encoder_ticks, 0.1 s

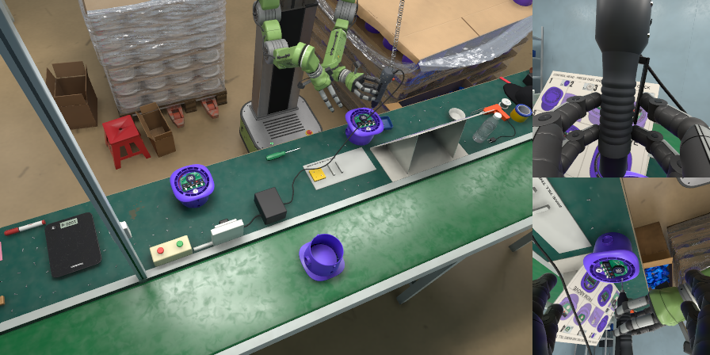R joints 4 -6 52 87 147 165 -39, 493 -79 255, 15 58 -80, -97 24 0, 126, tips 18 -74 147, 18 74 147, -18 74 147, -18 -74 147. L joints -37 -48 78 50 53 74 1, 537 118 241, 91 37 17, 36 -93 8, 36, tips 19 25 151, 18 -27 149, -18 -28 146, -18 16 146. Torso joints 685. Base. Camera 1423 -847 1400, -47 27 -84, 38 92 8
2093,1979,2642,3041,3720,3921,1599,126,18,-74,147,18,74,147,-18,74,147,-18,-74,147,1624,1503,2933,2613,2649,2885,2062,36,19,25,151,18,-27,149,-18,-28,146,-18,16,146,685,0,0,2048

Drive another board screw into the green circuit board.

2093,1979,2642,3041,3720,3922,1600,126,18,-74,147,18,74,147,-18,74,147,-18,-74,147,1624,1504,2932,2615,2651,2887,2069,21,18,3,144,18,-10,146,-18,22,118,-18,-30,112,685,0,0,2048
